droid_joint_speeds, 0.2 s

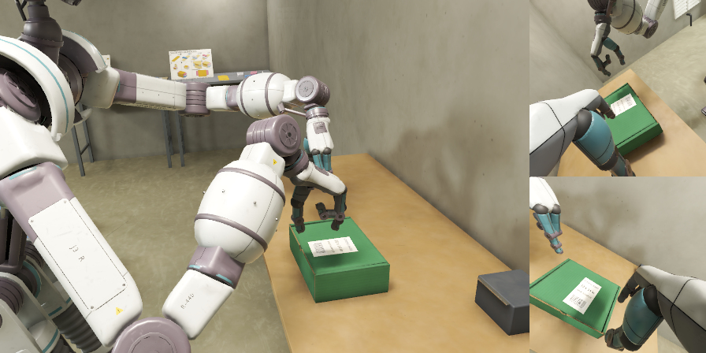R joints 46 30 -27 125 29 -101 42, 622 -131 205, -6 10 -99, 100 2 -6, 39, tips 22 17 153, 21 98 155, 9 55 92. L joints 81 46 -64 93 97 -73 -49, 699 155 203, 1 4 -100, -2 100 4, 77, tips 21 9 153, 21 -123 155, 9 -54 93. Torso joints 520. Base. Camera 385 -996 666, 13 93 -36, 99 -16 -5

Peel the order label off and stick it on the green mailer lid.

[-0.03, 0.11, 0.14, 0.08, 0.14, -0.05, -0.04, 0.67, 0.000, 0.000, 0.000, 0.000, 0.000, 0.000, 0.000, 0.000, 0.000, 0.00, 0.12, 0.07, 0.05, 0.07, -0.08, -0.05, 0.35, 0.000, 0.000, 0.000, 0.000, 0.000, 0.000, 0.000, 0.000, 0.000, 0.000, 0.000, 0.000, 0.00]
